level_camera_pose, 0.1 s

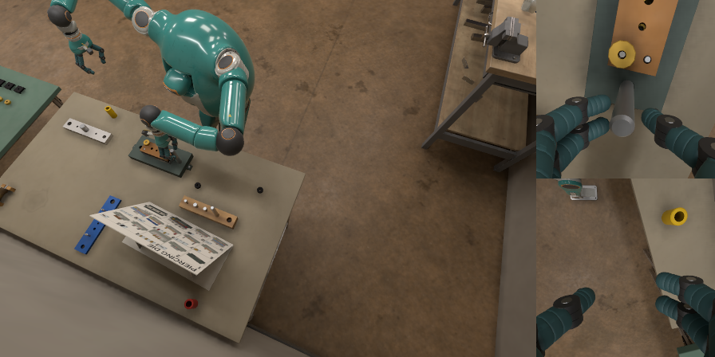R -796 915 965, -1 100 -1, -61 -1 -79, 53, tips 0 -36 145, 12 34 146, -12 34 146. L -426 1011 572, -1 100 -5, 22 5 97, 28, tips 0 23 145, 12 -22 146, -12 -22 147. Base. Camera 1983, -2 92 40, 100 2 0
R301729491499600499439499421053t500500500i500500500m500500500 L393753393499600495522505597028t500500500i500500500m500500500 B500500500

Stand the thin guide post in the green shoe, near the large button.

Ri500501500m500501500 L393752393499600495522505597028t500501500
